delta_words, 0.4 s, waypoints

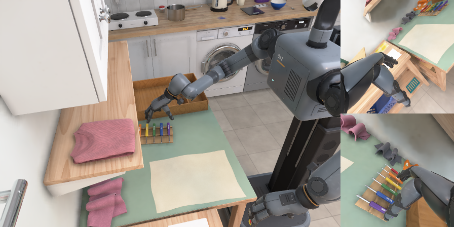R -88 778 893, 0 100 0, -100 0 -4, 96, tips 17 -13 122, 29 106 123, 6 107 125, -13 40 67. L 284 737 371, 0 100 1, 100 0 -8, 96, tips 17 13 122, 29 -106 123, 6 -107 125, -18 -107 121. Base. Camera 1699, -3 64 77, 100 5 0

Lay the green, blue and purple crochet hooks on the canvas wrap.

R right 2 down 34 away 2 tipaway 0t500504501i500496501m500497500r500500500 L right 0 B500500500
